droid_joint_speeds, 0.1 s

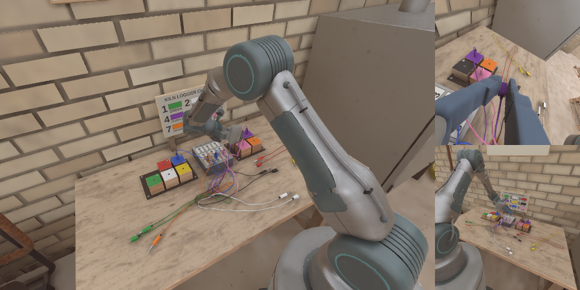R joints -8 45 95 -60 70 -53, 607 -125 211, -3 -82 -57, -99 -6 15, 13. Torso joints 283. Base. Camera 45 324 760, 66 -40 -64, -54 -84 -3

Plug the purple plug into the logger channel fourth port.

[0.12, -0.14, -0.40, 0.96, 0.07, -0.71, 0.92, 0.000, 0.000, 0.000, 0.00]
